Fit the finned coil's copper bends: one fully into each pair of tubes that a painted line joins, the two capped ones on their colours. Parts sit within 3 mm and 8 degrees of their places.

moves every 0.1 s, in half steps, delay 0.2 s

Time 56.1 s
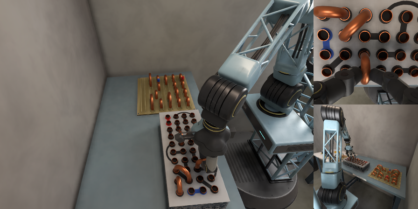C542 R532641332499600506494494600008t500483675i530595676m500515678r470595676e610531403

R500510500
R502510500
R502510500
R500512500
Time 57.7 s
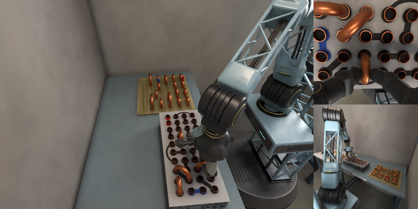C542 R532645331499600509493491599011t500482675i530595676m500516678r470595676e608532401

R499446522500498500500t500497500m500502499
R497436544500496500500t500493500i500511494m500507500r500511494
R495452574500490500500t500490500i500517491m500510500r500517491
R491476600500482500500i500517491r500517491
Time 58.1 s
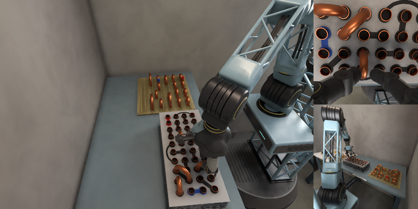C542 R532640333499600509493491599012t500481675i530595676m500517678r470595676e610531403

R491498612500474500500i500516489m500506500r500516489
R491508612500468500500i500514489r500514489
R493512606500462498500i500511491r500511491
R493512600500460498500i500508494r500508494
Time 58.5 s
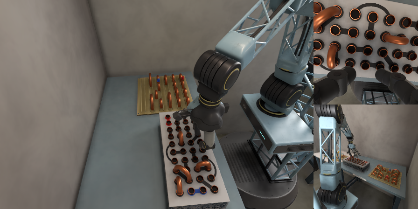C542 R530633351498600508481492598031t500472675i530613667m500526678r470613667e619527412

R494510594500460500500
R494512592502462500500
R492512592502462500500
R492512590500462500500
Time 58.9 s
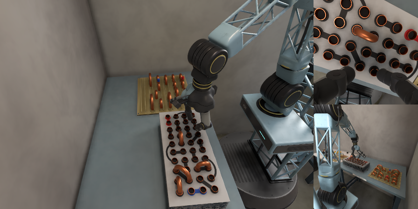C542 R529636371496600506455493589033t500471675i530625657m500528678r470625657e626525419

R494510592500460500500
R494510592500460500500
R492510592500460500500
R494512592500462500500
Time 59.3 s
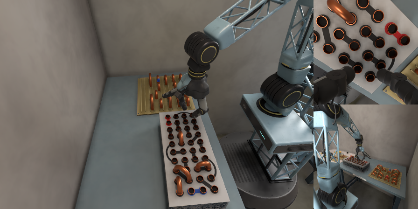C542 R527638392495600505430493571033t500471675i530625657m500528678r470625657e632524423

R494512592502462500500
R494512592502460500500
R492510592500460500500
R492510592500462500500
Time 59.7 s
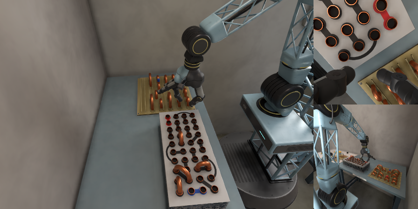C542 R525641409494600503415493552033t500471675i530625657m500528678r470625657e634524425

R492512592500462500500
R494512592502460500500
R491514600502462500500
R491514606502464500500
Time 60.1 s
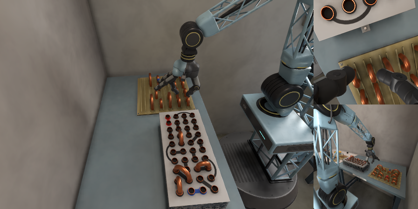C542 R524643430493600501403493523033t500471675i530625657m500528678r470625657e632524427

R491520612500470500500
R491528608500476500500
R492544588500484500500
R496554562502490500500
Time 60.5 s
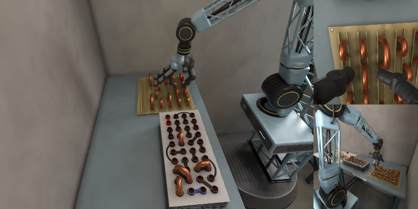C542 R522647451493600499400493499033t500471675i530625657m500528678r470625657e626525430

R498548532
R499534512
R500516500
hold
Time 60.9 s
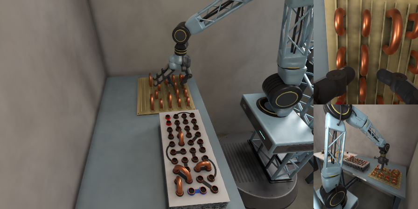C542 R521656463494600499400494493033t500471675i530625657m500528678r470625657e619526432

hold
hold
hold
R500516500t500502500m500497500
